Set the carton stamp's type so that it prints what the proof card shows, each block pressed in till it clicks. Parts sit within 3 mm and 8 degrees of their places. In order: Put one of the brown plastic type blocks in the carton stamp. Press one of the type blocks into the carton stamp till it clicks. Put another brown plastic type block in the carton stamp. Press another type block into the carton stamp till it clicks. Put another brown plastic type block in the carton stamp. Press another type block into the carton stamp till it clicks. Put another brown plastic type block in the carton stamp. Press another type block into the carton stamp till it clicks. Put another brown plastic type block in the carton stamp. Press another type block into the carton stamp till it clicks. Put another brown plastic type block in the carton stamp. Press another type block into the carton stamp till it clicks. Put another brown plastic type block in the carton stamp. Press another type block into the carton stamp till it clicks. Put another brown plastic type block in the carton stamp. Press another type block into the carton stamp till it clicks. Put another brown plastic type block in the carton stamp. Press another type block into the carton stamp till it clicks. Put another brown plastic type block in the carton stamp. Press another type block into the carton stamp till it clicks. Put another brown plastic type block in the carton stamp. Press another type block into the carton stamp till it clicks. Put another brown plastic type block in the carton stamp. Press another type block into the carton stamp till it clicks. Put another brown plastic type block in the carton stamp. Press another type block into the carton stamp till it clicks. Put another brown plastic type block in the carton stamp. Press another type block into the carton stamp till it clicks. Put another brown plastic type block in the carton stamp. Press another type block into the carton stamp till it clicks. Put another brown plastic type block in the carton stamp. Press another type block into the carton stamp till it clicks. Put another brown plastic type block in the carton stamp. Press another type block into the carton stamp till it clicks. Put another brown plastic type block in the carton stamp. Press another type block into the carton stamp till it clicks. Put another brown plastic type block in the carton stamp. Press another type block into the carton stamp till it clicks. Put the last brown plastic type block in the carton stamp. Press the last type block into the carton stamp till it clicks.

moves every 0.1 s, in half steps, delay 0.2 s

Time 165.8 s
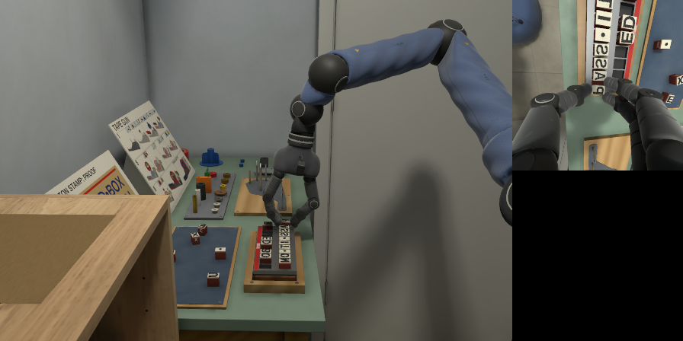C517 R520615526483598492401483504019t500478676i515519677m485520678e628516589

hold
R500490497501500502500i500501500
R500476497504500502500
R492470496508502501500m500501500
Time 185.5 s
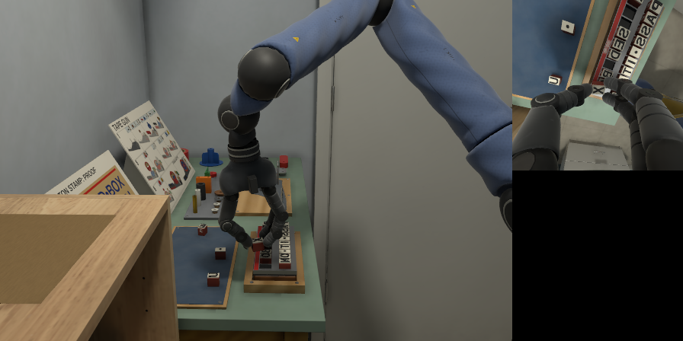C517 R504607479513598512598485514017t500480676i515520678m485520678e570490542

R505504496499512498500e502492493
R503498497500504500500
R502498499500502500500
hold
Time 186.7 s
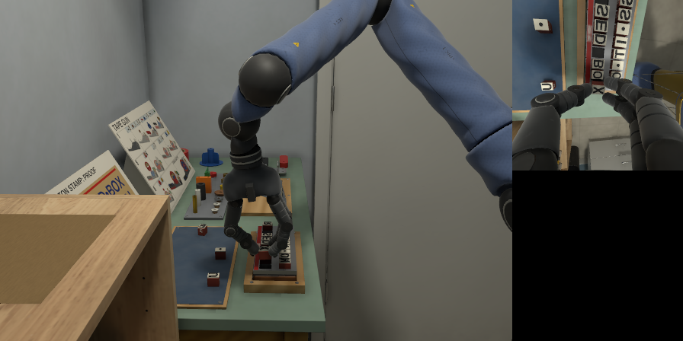C517 R506611477516598510599484499017t500480676i515520678m485520678e570489541

R502516499
R502508499
R500502497
R500500494
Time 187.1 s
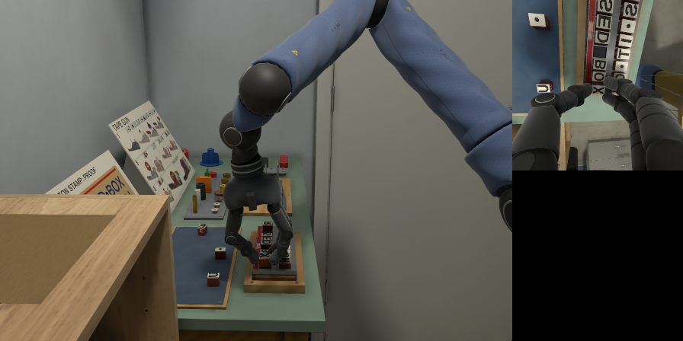C517 R506614477516598510599484499017t500480676i515520678m485520678e569490541

R499500496
hold
hold
R502490499
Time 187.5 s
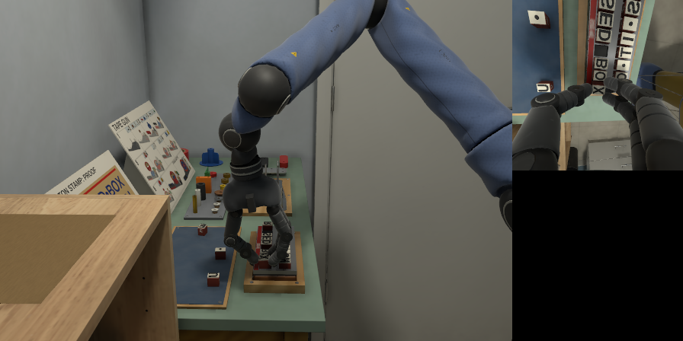C517 R506615477516598510599484499017t500480676i515520678m485520678e568490541

R502480499
R503474497
R504474499
R504480502
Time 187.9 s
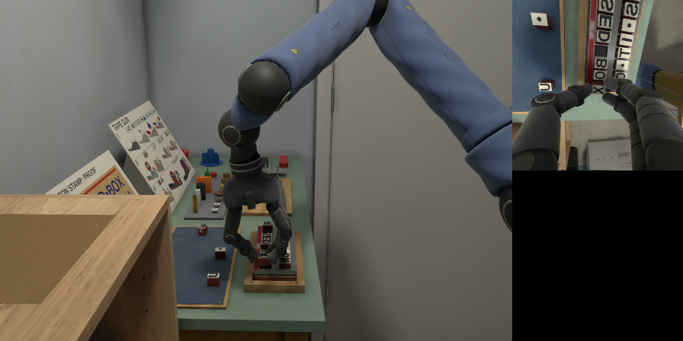C517 R505612476516598510599484499017t500480676i515520678m485520678e569489541

R505488503501500502500
hold
R504496499
hold
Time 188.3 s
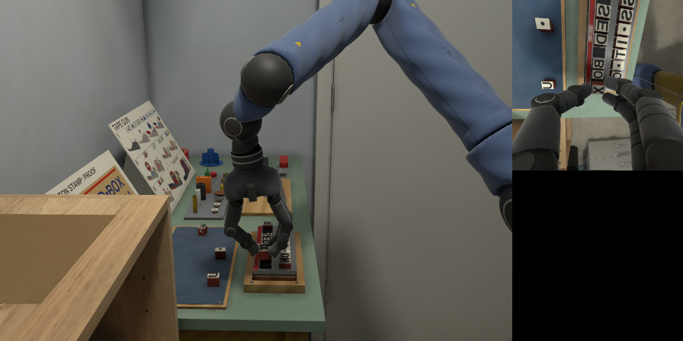C517 R506610477515598510599485499017t500480676i515520678m485520678e571488541

hold
hold
R502502499499498496500
R502510499499496490500
R500518500
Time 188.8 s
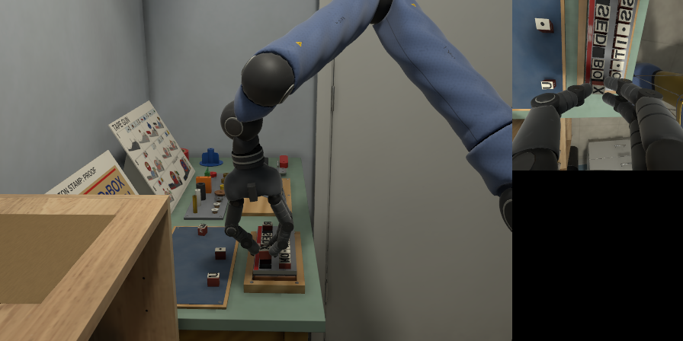C517 R506610477516598510599484500017t500480676i515520678m485520678e571488540

R502518499
R504514499
R503508497
R499504496
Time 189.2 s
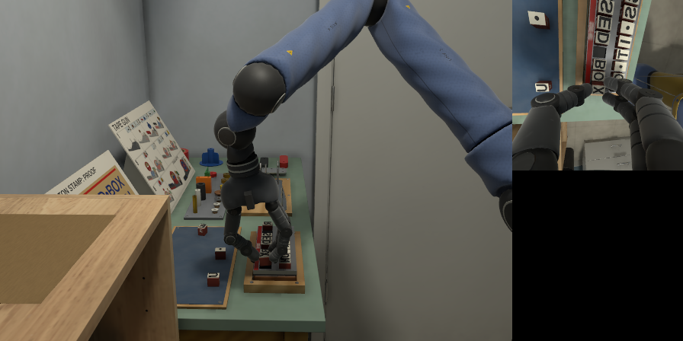C517 R506614477519598510598480501017t500480676i515520678m485520678e568489539

R498500494
R499500496
R502498499
R503498500
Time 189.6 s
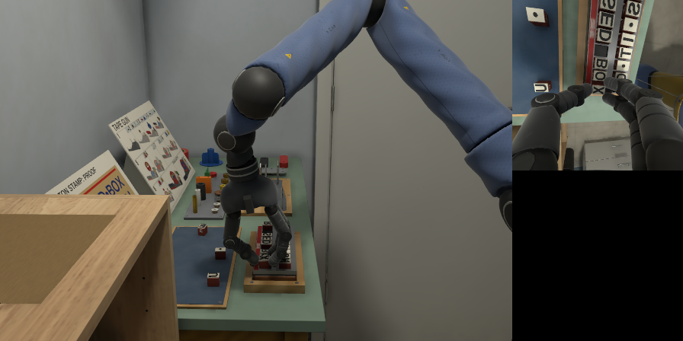C517 R505615476519598510598481501017t500480676i515520678m485520678e566490539

hold
hold
Rt500504499i500496499m500495499
Rt500501500i500499500m500498500
Rt500499500i500501500m500501500
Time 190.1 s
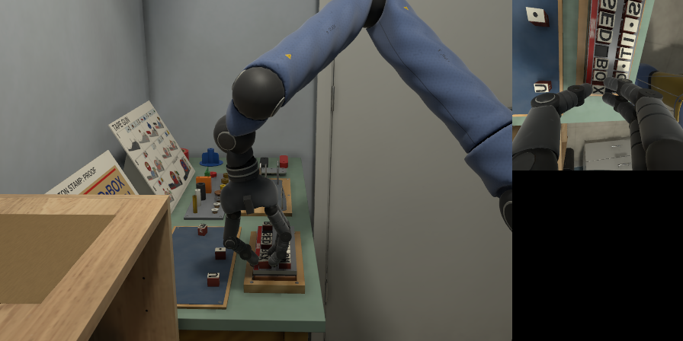C517 R505615477519598510598481501017t500480676i515520678m485520678e567490539

Rt500498500i500502500m500502500
Ri500503500m500503500
Ri500502500
R502496499
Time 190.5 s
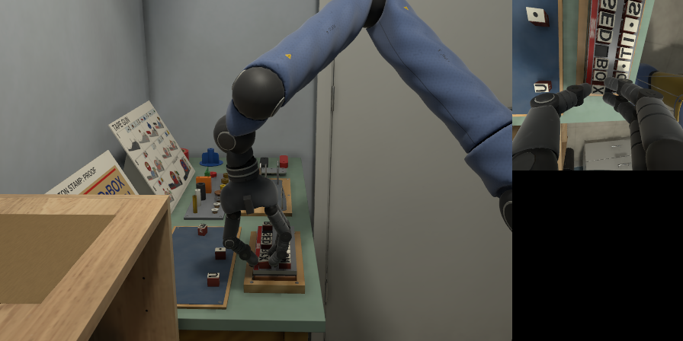C517 R505615477519598510598481501021t500478676i515521678m485521678e567490539

R504484499497502500500t500499500i500501500
R508472501493504501500t500498500
R521470503490506501500
R534478503489506499500
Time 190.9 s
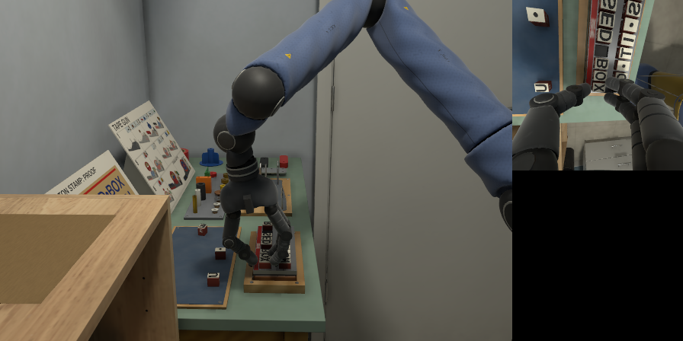C517 R506614477519598508598481500023t500477676i515523678m485523678e569490541

R534492503490506501500
R528504502493504501500
R516510500
R504512499
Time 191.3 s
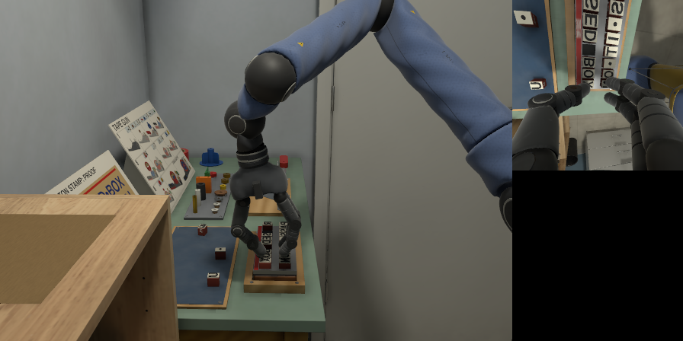C517 R512611477519598500598481498025t500475676i515523678m485523678e575494552

R499510498
R500512500t500497501
Rt500495502
Rt500494503
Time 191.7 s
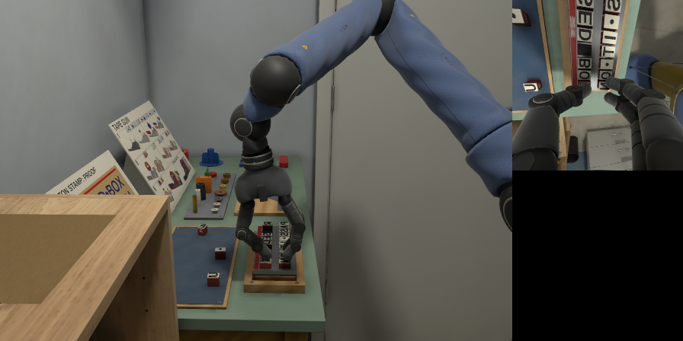C517 R512612477518598500598482498021t500479674i515523678m485523678e574495552

R504508499500500497500t500493504
Rt500492504
R504506499
R504494499500500500500t500491504
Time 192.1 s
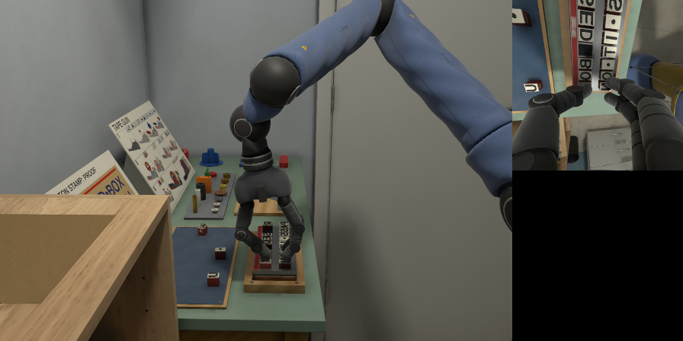C517 R512612477518598499598482497021t500479675i515523678m485523678e574495552

R497480500t500490504
R471472496500498503500
R444474493500498506500t500500499
R427484491501498507500t500505498
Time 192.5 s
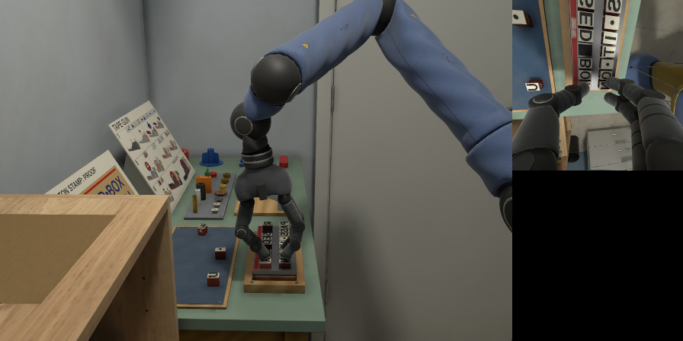C517 R511610478518598499598482498030t500470679i515523678m485523678e575493551

R418492493501498507500
R417502492502498509500t500503499e457506465
R420510492501498510500e457512471
R434524493501498510500
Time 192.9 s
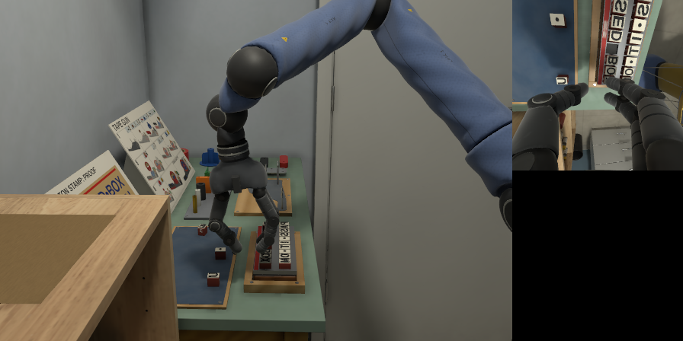C517 R494608476514599500599486499027t500474677i515523678m485523678e567491542

R452532496501498510500
R476530497499498508500
R493520498498498507500
R502510499
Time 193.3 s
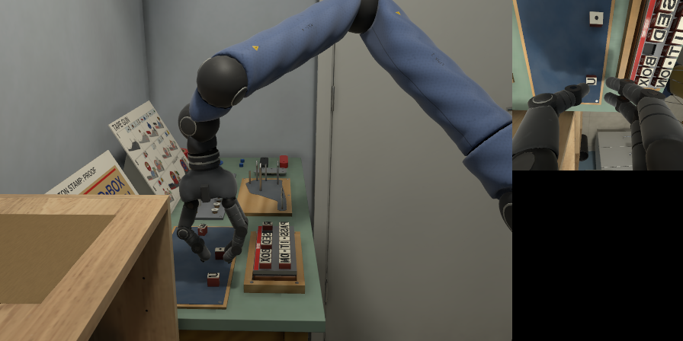C517 R481614475508600501600492501026t500475677i515523678m485523678e561494538

R503504500
hold
R502498499501500502500
hold
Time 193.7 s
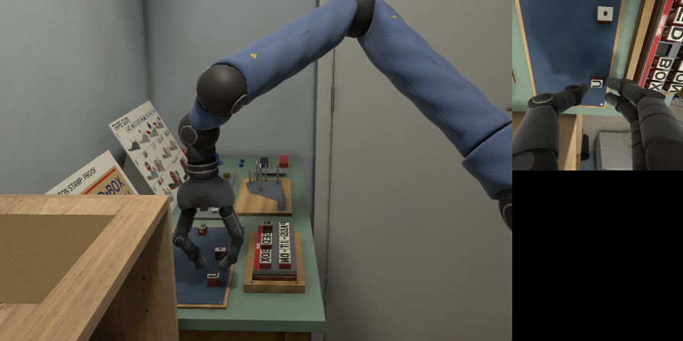C517 R480616475506600500600494501026t500475677i515523678m485523678e561495540

hold
hold
R500512500
R499526498
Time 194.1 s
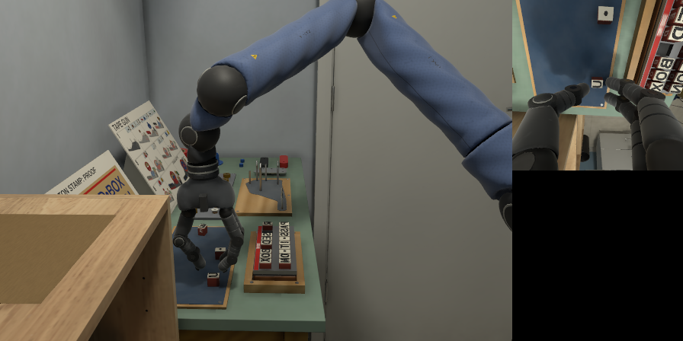C517 R480617475506600500600494502026t500475677i515523678m485523678e561495539

R499530498
R502522499
R503510500
R503502500
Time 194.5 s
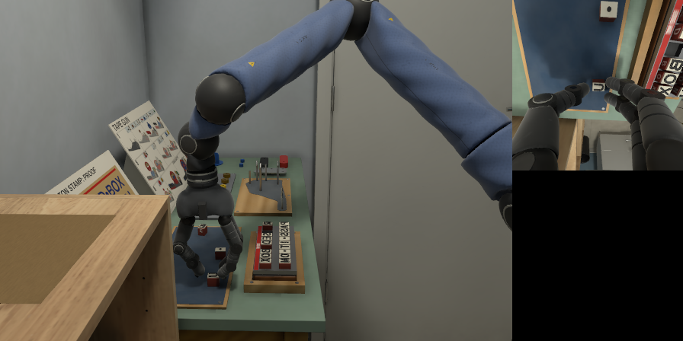C517 R479622475506600500600494501026t500475677i515523678m485523678e558497539

hold
hold
R502498499t500505500i500496500m500495500
hold
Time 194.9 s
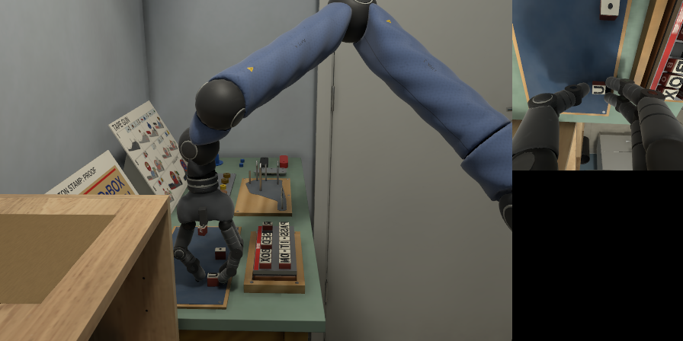C517 R480623475506600500600494501026t500475677i515523678m485523678e558498540

Rt500506500i500496500m500495500
Rt500501499i500499500m500499499
Rt500504498i500498499m500497498
Rt500507497i500496498m500495498
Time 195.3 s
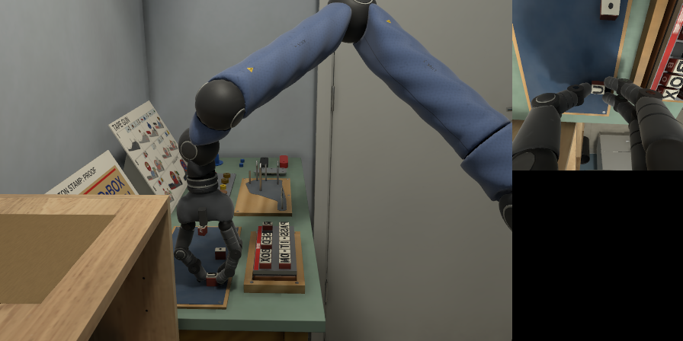C517 R479623475506600500600494501019t500478677i515520678m485520679e558498540

Rt500508497i500495498m500494498
hold
hold
R503484497
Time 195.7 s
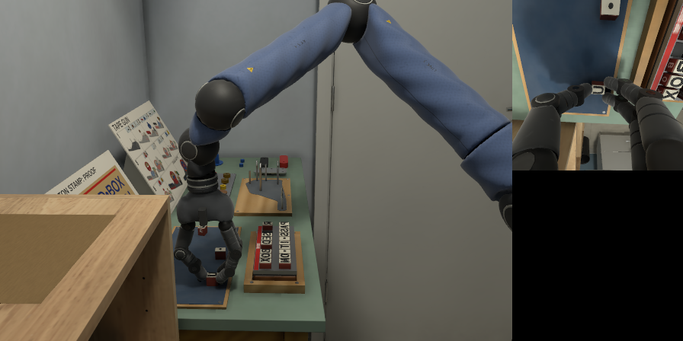C517 R479623475506600500600494501017t500480676i515520677m485519678e558498540

R504468499
R505448503499500498500
R510436512
R523440533497502497500
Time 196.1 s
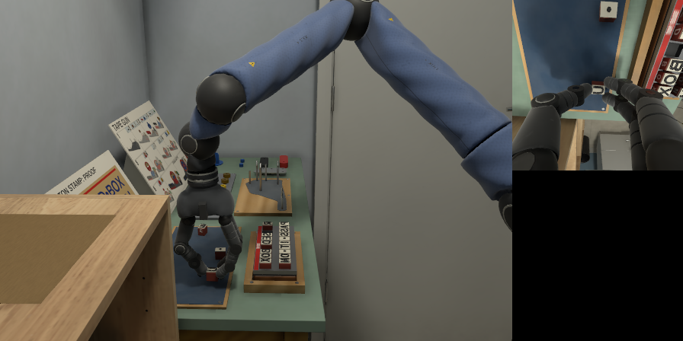C517 R480618475506600500600494502017t500480676i515520677m485519678e561495540

R540452553496502495500
R550470571495502494500e548514562
R554484575496502493500e547524568
R554496575498502494500e548520559
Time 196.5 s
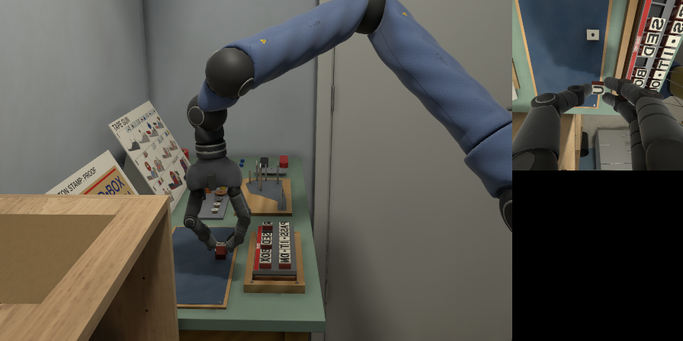C517 R487608486508600496600492500017t500480676i515520677m485519678e571494549

R554500575498502494500e560494536
R555498577498502494500e561490532
R555496574498502494500
R547500568498502494500e546506532
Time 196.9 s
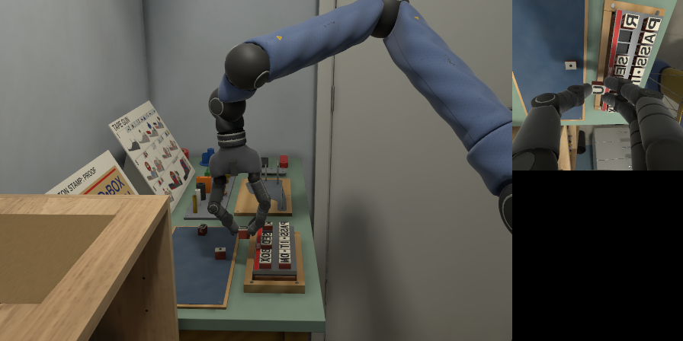C517 R498607502512599493599488499017t500480676i515520677m485519678e585495560

R537504555498502494500e539486506
R527506535498502494500e525482495
R518506519e507496499
R508504509e498506504
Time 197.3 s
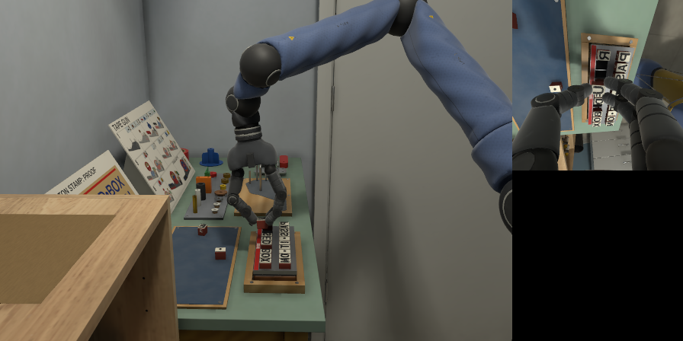C517 R506608514515598490599485498017t500480676i515520677m485519678e595494564

R504504505502500499500
hold
hold
hold
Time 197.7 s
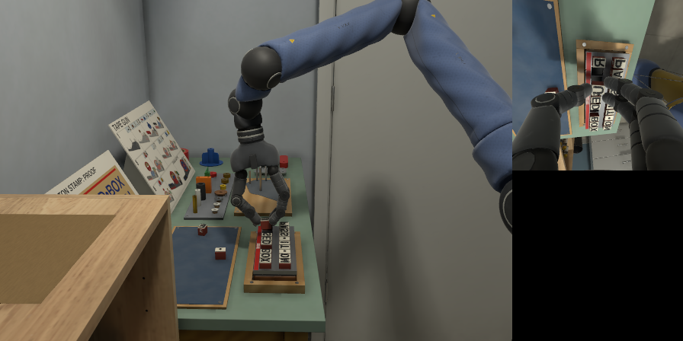C517 R507610515516598490599483498017t500480676i515520677m485519678e595495564

hold
hold
R503502497500496497500
R505506496502492496500
R503514497
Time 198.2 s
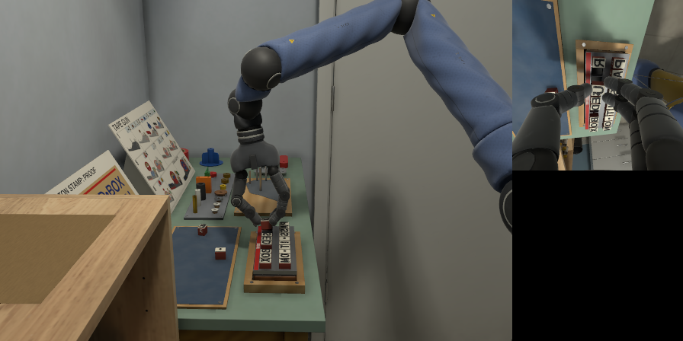C517 R507610515517598490598483499017t500480676i515520677m485519678e594494563

R503518497
R503516500500498500500
R503508500
R500502500
